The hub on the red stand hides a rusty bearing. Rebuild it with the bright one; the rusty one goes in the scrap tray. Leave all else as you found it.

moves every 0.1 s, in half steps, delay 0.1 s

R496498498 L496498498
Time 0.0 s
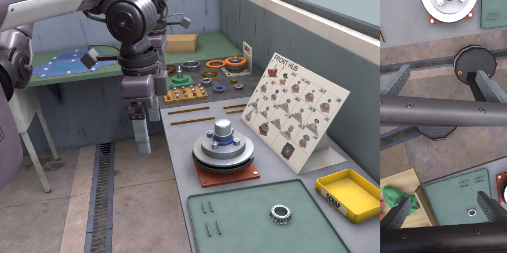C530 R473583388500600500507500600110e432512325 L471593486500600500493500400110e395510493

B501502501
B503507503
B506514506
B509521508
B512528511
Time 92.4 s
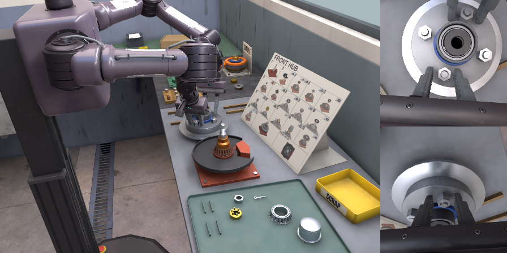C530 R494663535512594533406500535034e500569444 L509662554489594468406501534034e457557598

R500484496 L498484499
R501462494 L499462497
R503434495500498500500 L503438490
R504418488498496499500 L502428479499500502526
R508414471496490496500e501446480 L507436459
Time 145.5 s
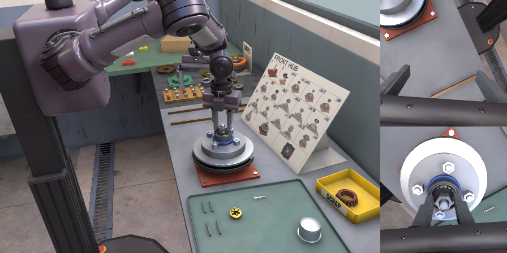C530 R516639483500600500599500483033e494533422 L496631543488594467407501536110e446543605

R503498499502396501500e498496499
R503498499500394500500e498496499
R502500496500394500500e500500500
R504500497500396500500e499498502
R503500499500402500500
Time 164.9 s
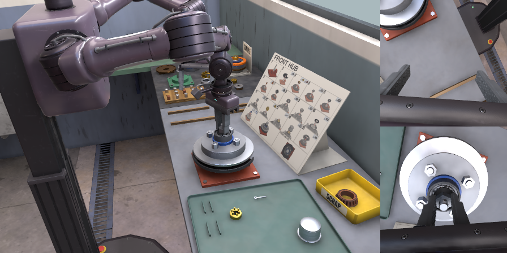C530 R515640482500600500445500584023e497546416 L496631543488594467407501536110e446543605

hold
hold
R503500499500500500500
R502500496500492500500
R502500496500454500500e497482505
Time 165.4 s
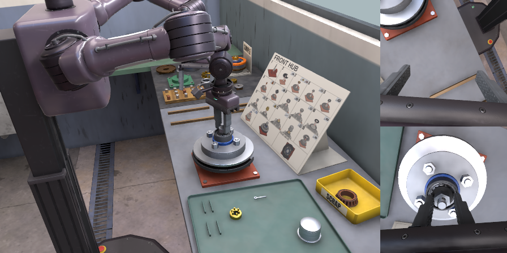C530 R515640483500600500443500582033e497546416 L496632543488594467406501535110e446543605

R504500497500416500500
R503498499500398500500
R503498499500396500500e496476512
R503500499500396500500
R501500498500394500500
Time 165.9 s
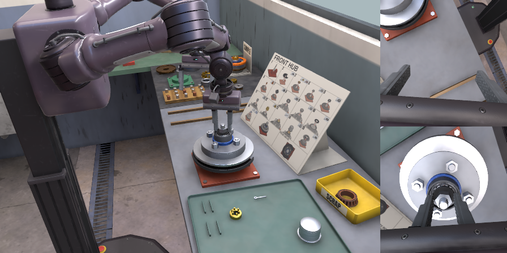C530 R516640483500600500401500516033e496541418 L496631543488594467407501536110e446543605

R501500498500394500500e494474512
R504498497500396500500
R504498497500394500500
R503500499500396500500
R503500499500396500500e497488510
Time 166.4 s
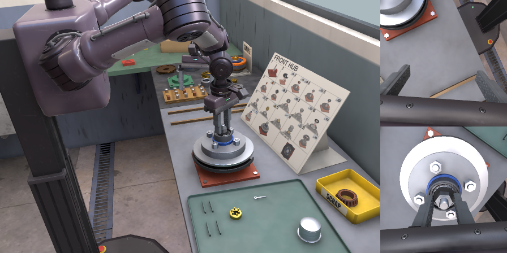C530 R515640483500600500442500418033e494534421 L496631543488594467407501536110e446543604

R503498499500394500500
R504498497500394500500e499498502
R504500497500396500500e500502500
R504500497500396500500e501504498
R503498499500394500500
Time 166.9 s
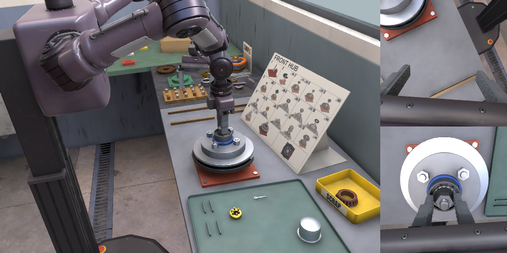C530 R515640483500600500538500408033e494534422 L496631543488594467407501536110e446543604

R503498499500396500500e500500500
R503500499500396500500
R504500497500394500500e500498500
R504498497500394500500
R503500499500396500500e500500500
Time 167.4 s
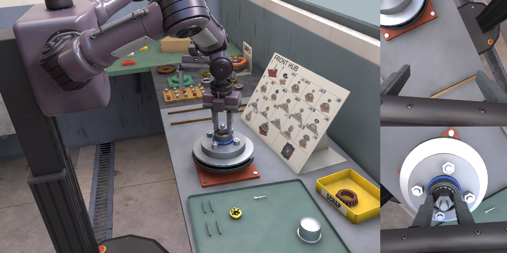C530 R516640483500600500599500483033e494533422 L496631543488594467407501535110e446543604

R503500499500396500500
R504500497499394502500e501502498
R503498499499394502500
R503498499500396500500
R503498499500402500500
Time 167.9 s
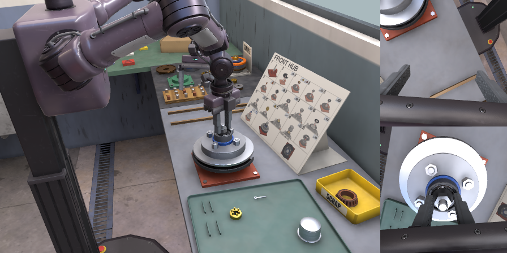C530 R516640483500600500567500574033e494532423 L496631543488594467407501536110e446543604

R501500498500440500500
R501500498500480500500
R504500497
R504500497502500501482
hold
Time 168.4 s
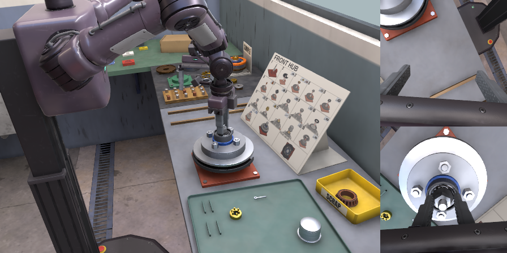C530 R516640483500600500545500589033e493530424 L496631543488594467407501536110e446543604

hold
hold
hold
hold
R504498502500508500500
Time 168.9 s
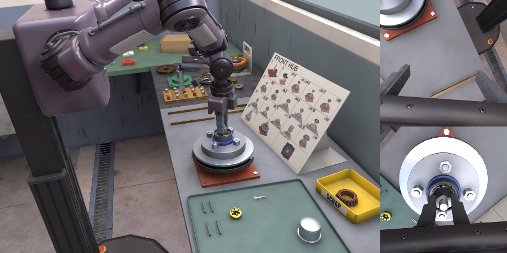C530 R515640482500600500545500589023e493530423 L496631543488594467407501536110e446543604

R504498502500544500500
R504498502500584500500
R504498500500602500500
R503498499500606500500
R503498499500606500500
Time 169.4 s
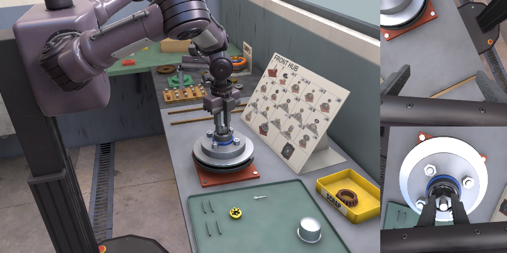C530 R515640482500600500593500536023e495536420 L496631543488594467407501536110e446543605

R502498501500606500500
R502498501500606500500e505518491
R502498501500604500500
R502498501500604500500
R502498501500606500500e503516495
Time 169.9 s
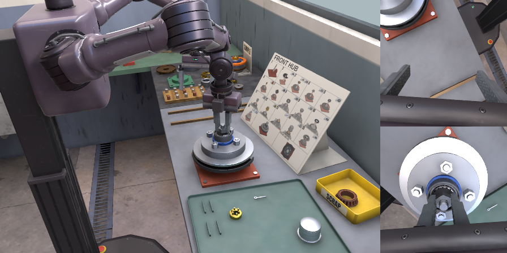C530 R516640482500600500586500449023e496541418 L496631543488594467407501536110e446543605

R502498501500606500500
R502498501500604500500e503512499
R502498501500604500500e500496500
R502498501500606500500
R502498501500606500500e500498500
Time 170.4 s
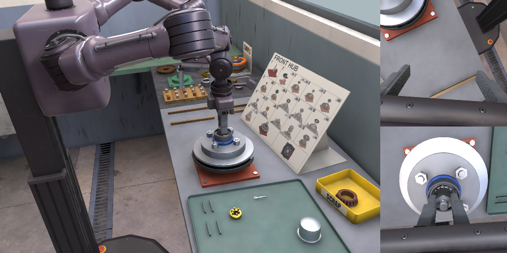C530 R516641482500600500503500400023e496545417 L496631543488594467407501536110e446543605

R502498501500604500500e499492502
R502498501500604500500
R502498501500606500500e499496502
R502498501500606500500e499490506
R502498501500606500500
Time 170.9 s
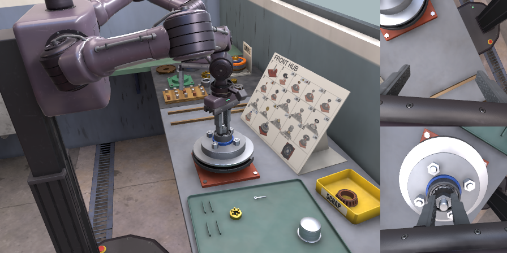C530 R516641482500600500412500453023e496545417 L496631543488594467407501536110e446543605

R502498501500604500500e500496504
R504498502500604500500
R504498502500606500500e500496504
R504498502500606500500e499492502
R504498502500606500500
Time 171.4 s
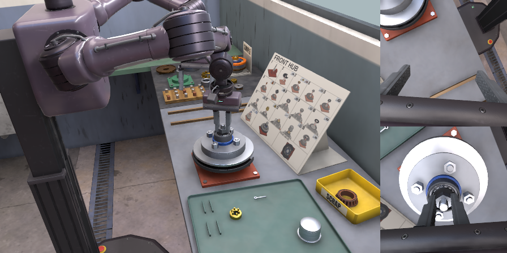C530 R515641482500600500413500550023e496545417 L496631543488594467407501536110e446543605

R504498502500598500500e500496504
R504498502500560500500
R504498502500520500500
hold
hold
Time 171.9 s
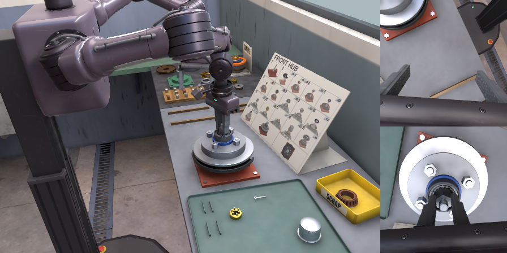C530 R515641482500600500445500584023e496545417 L496631543488594467407501536110e446543605

R504498502500500500510
hold
hold
hold
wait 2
R502500496500474500500e498488504
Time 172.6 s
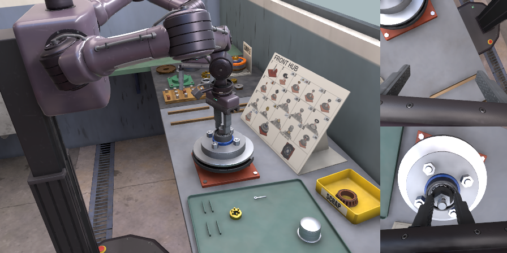C530 R516641483500600500445500584033e497545417 L496632543488594467406501535110e446543605

R502500496500432500500
R501500498500404500500e496476512
R503498499500396500500
R503498499500396500500
R503500499500396500500e495474511
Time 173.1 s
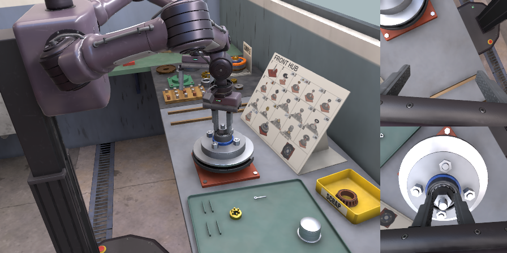C530 R515640483500600500403500525033e496540419 L496631543488594467407501536110e446543605

R504500497500396500500
R504498497500394500500e493472514
R504498497500394500500
R503500499500396500500e497490505
R503500499500396500500
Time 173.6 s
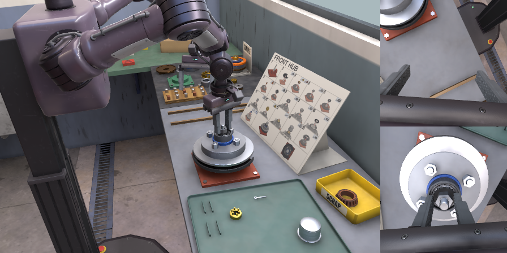C530 R516641483500600500421500439033e494534421 L496631543488594467407501536110e446543605

R504500497500396500500e499498502
R503498499500394500500
R503500499500396500500e500500500
R503498499500396500500
R504498497500396500500e501502498
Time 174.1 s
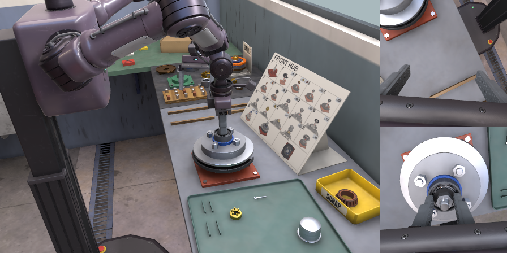C530 R515641483500600500509500400033e494534422 L496631543488594467407501536110e446543604

R504500497500394500500
R504500497500394500500e501502498
R501498498500394500500
R501500498500396500500e500502500
R503500499500396500500
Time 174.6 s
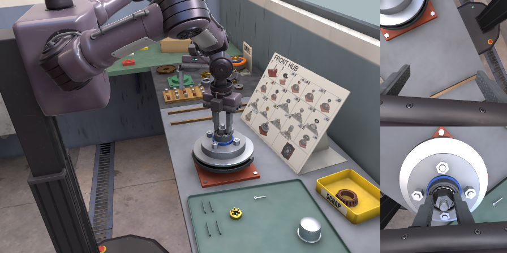C530 R515640483501600500593499464033e494534422 L496631543488594467407501536110e446543604

R504500497499396502500e499496502
R503498499499394502500e500498500
R503500499500394500500e500498500
R503500499500394500500e500498500
R504500497500396500500
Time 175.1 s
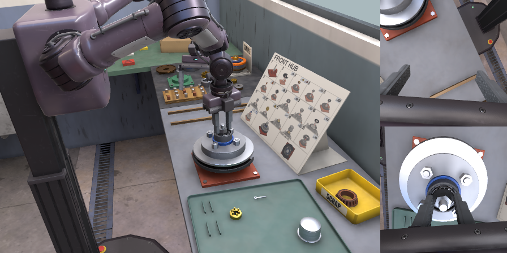C530 R515641483501600500580500559033e494534422 L496631543488594467407501536110e446543604

R504498497500420500500
R503498499500462500500
R503500499499490502500
hold
R503500499500500500482
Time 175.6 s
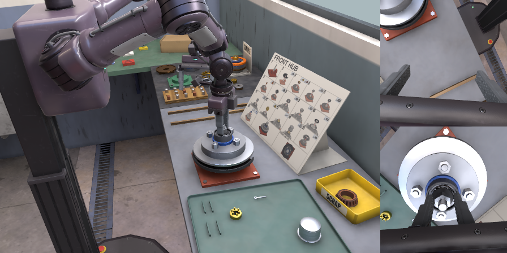C530 R516641483500600500544500590033e494532423 L496631543488594467407501536110e446543604

hold
R501498498
hold
hold
hold
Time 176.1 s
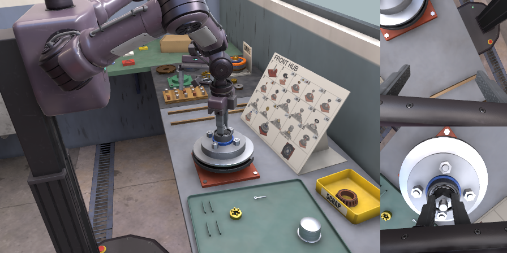C530 R515641482500600500545500589024e494532423 L496631543488594467407501536110e446543604

R504498500502524501500
R504500500502568501500
R504500500500596500500
R504500500500604500500
R504500500500606500500
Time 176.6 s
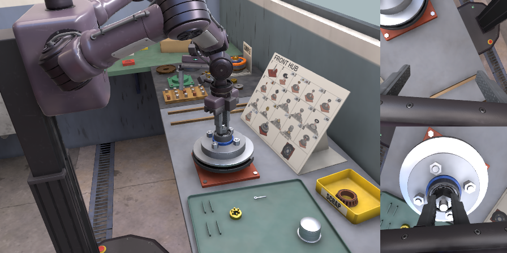C530 R515641483500600500584500554023e495537420 L496631543488594467407501536110e446543604

R503500499500606500500e504518488
R503500499500604500500
R503500499500604500500
R503500499500604500500
R503500499500606500500e503516495
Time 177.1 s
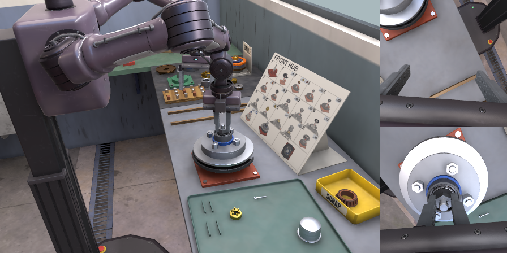C530 R516641483500600500594500467023e496542418 L496631543488594467407501536110e446543605

R503500499500606500500
R502500501500604500500e502510496
R502500501500604500500e500496500
R502500501500606500500
R502500501500606500500e499494502
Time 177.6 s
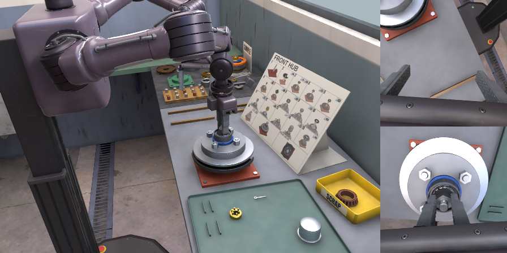C530 R516641482500600500513500401023e497546416 L496631543488594467407501536110e446543605

R502500501500606500500
R502500501500604500500e500496504
R502500501500604500500e499490506
R501500503500604500500
R501500503500606500500e500496504
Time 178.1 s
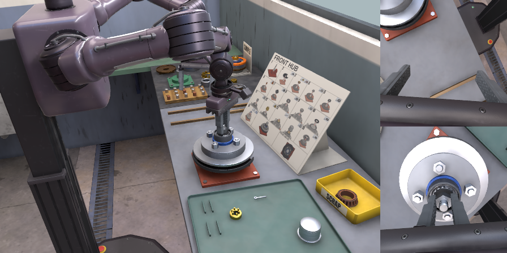C530 R516641482500600500423500436023e497546416 L496631543488594467407501536110e446543605

R501500503500606500500
R501500503500604500500e502506501
R503500504500604500500e500492504
R503500504500604500500
R503500504500606500500e501500503
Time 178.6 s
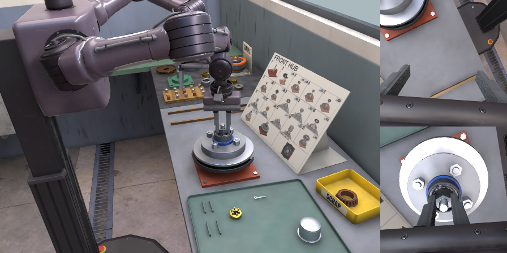C530 R515641482500600500405500531023e497546416 L496631543488594467407501536110e446543605

R504500502502606501500e498492504
R504498502502580501500
R504498502500538500500
hold
hold
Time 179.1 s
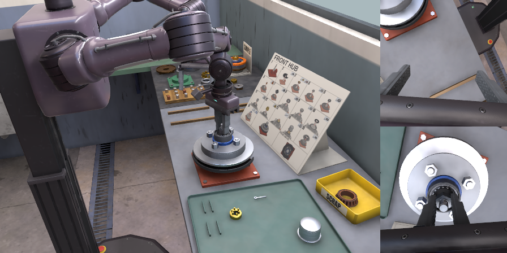C530 R515641482500600500445500583023e497546417 L496631543488594467407501535110e446543605

hold
R504498502502538501500
R504498502502572501500e501508498
R504498502500552500500
hold
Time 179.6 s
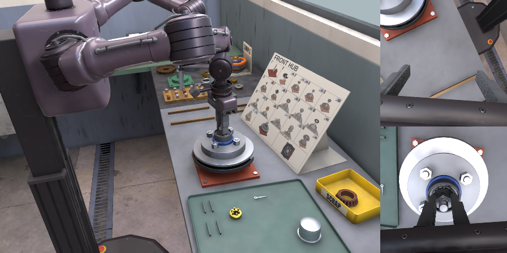C530 R515641482500600500474500596023e497547416 L496631543488594467407501536110e446543605

hold
hold
R504498502501502498510
hold
hold
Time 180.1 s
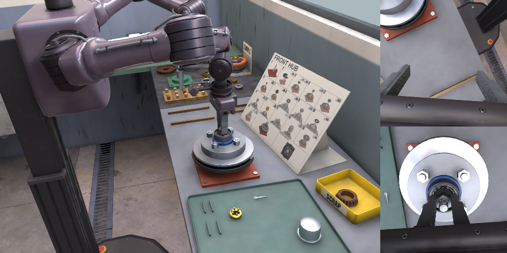C530 R515641483500600500477500597027e497547416 L496631543488594467407501536110e446543605

hold
R504500497
hold
R504490497
R503472499
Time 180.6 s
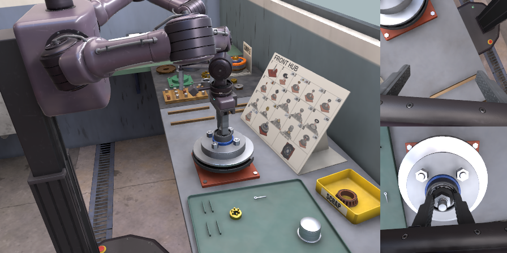C530 R516640483501600500477500597033e497547416 L496631543488594467407501535110e446543605

R502458496499496502517e493470496
R502452492499492502500e488456496
R504462484500480500500e484452492
R504484470502464501500e481462479
R506500454500448500500
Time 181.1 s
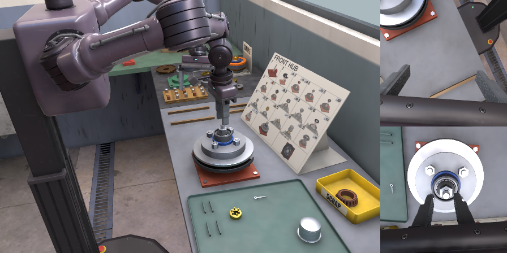C530 R516631480501600500466500594034e494539414 L496631543488594467407501536110e446543605

R507508441500432500500
R507512437499422502500
R507512434500420500500
R507512434500418500500
R507512434500418500500
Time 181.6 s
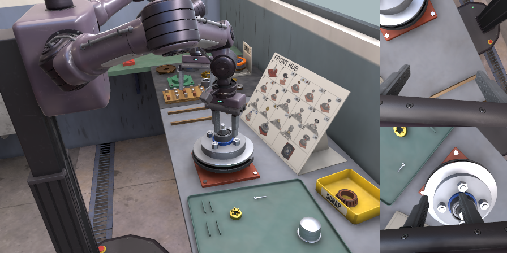C530 R517634462500600500410500544050e487537400 L496631543488594467407501536110e446543604

R506514436500418500500
R507514434500418500500
R507512434498418499500
R507512434498418499500e472522454
R507512434499418502500e470526453
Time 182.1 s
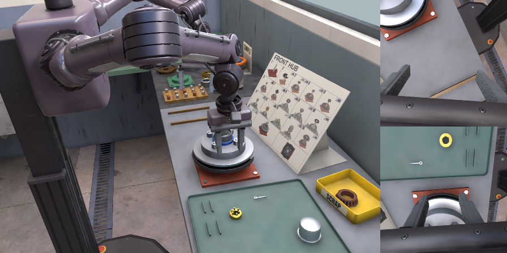C530 R517637444501600500405501468050e480540388 L496631543488594467407501536110e446543605

R505514433499418502500
R506516436500418500500e465524458
R507520438500418500500
R506534447500418500500e473530469
R506550458500418500500e484538478
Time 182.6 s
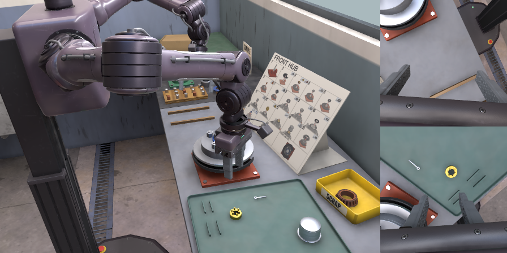C530 R518644427500600500456500410050e472547379 L496631543488594467407501536110e446543605

R504564470500422500500e490538484
R505574482500428500500e501542494
R505568491500444500500e504542497
R504550497501462498500e501528498
R503528499501478498500e497512496
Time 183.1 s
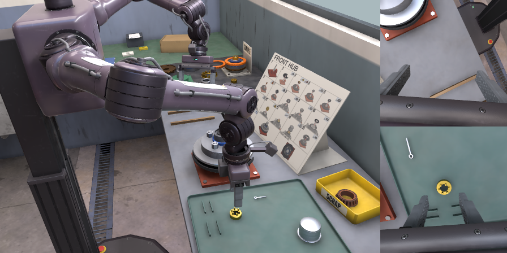C530 R519660423499600500510500400050e473556378 L496631543488594467407501535110e446543605

R501510498500490500500e496502496
Re494502495
hold
hold
R503516499
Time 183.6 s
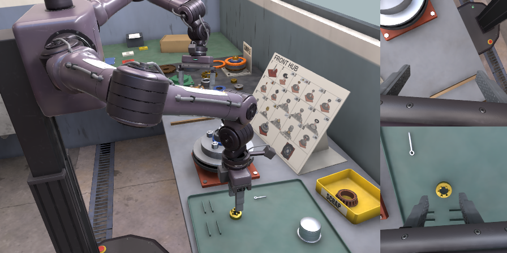C530 R518662423500600500517500402050e474558378 L496631543488594467407501536110e446543605

R503534499500502500500e501520498
R502542496e503524499
R504542497
R503534499
R503524499
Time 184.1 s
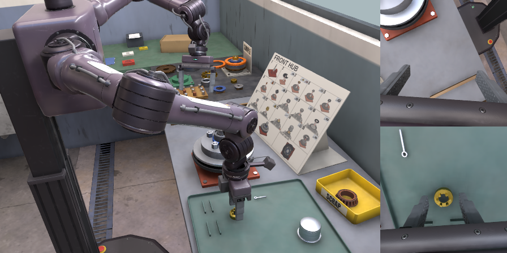C530 R518673423500600500516500401050e476563380 L496631543488594467407501535110e446543605

R501514498
hold
hold
hold
R503500499500500500479
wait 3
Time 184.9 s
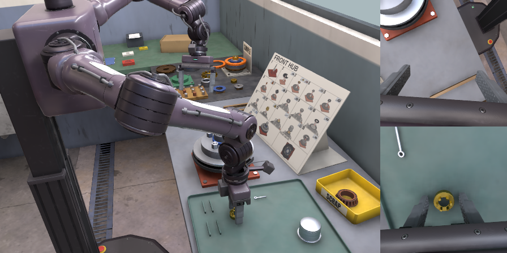C530 R518674423500600500516500401050e476564380 L496631543488594467407501536110e446543605

hold
hold
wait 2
R504498497500500500494
hold
R503500499
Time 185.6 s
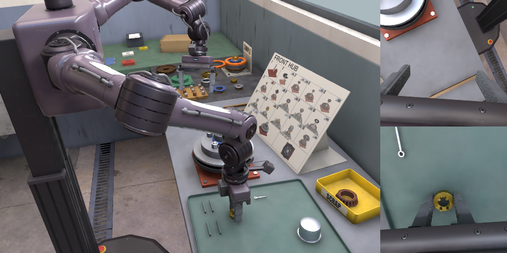C530 R518674423500600500516500401033e476563380 L496631543488594467407501536110e446543605

hold
hold
R503482499
R503462499
R503438499
R501420498
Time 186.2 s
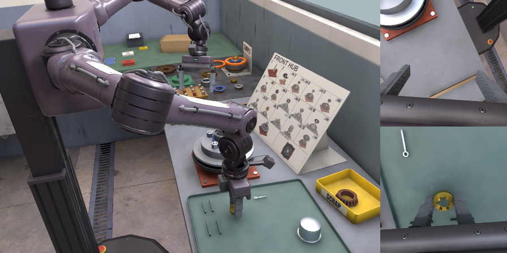C530 R518666423501600500516500401033e474561378 L496631543488594467407501536110e446543605

R504408497
R503404499
R503402504
R504402511e488464494
R503414530e503448508
